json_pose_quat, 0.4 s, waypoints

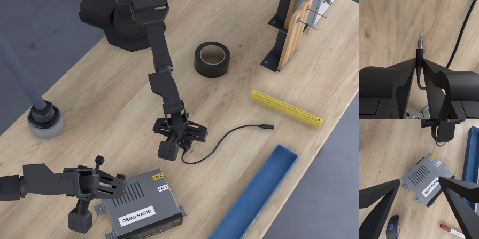R 322 -182 213, 7 54 -84, 98 11 16, 66. L 419 88 35, 20 6 -98, 98 8 20, 10. Camera 708 -735 1481, -20 52 -83, 91 41 4
{"right": {"position": [0.322, -0.182, 0.213], "rotation": [0.155, -0.623, -0.727, -0.241], "gripper": 0.066}, "left": {"position": [0.419, 0.088, 0.035], "rotation": [0.053, 0.671, 0.734, 0.090], "gripper": 0.010}}

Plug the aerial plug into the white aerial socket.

{"left": {"position": [0.431, 0.075, 0.043], "rotation": [0.080, 0.508, 0.857, 0.028], "gripper": 0.000}}
